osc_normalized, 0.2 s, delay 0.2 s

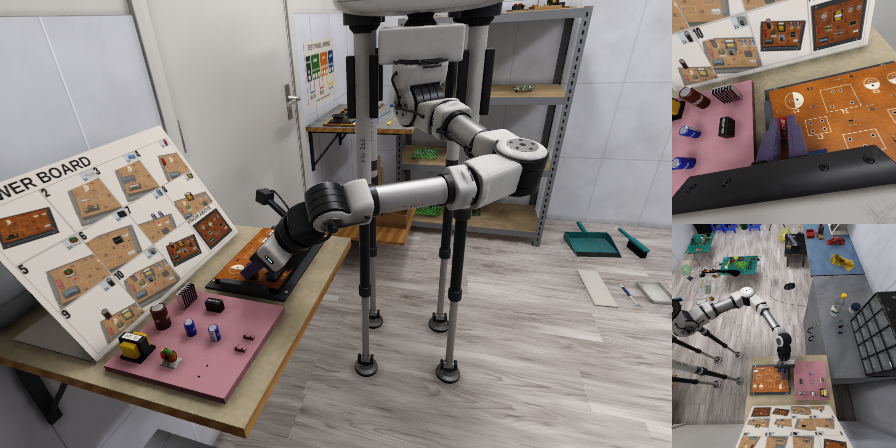R 692 -324 29, -13 -74 -66, -99 17 0, 11. Base. Camera 1258 -48 437, -87 -16 -47, -15 99 -6

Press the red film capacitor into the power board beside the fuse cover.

[0.000, 0.000, 0.000, 0.000, 0.000, 0.000, 0.53, 0.000, 0.000, 0.000]
